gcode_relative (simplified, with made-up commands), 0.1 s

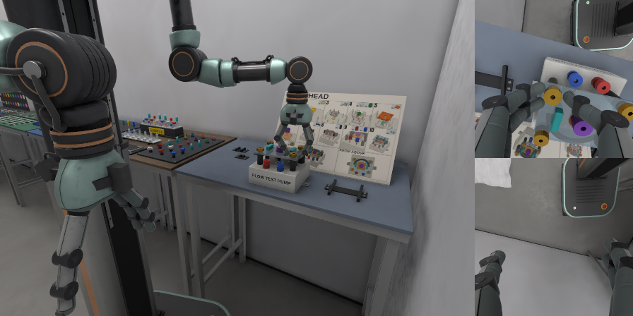R 182 -290 137, 0 0 -100, 0 100 0, 126, tips 0 -75 146, 12 74 147, -12 74 147. L 406 223 121, 0 0 -100, -99 12 0, 23, tips 0 21 145, 12 -19 146, -12 -20 146. Base. Camera 412 -512 374, -22 91 -35, 97 23 -2

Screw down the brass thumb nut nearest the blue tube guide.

T2 G91 G1 X-0.3 Y-0.6 Z0.6 A0.0 B0.0 C12.2 S25.3
T2 M100 (index) 0.0 -0.9 0.0
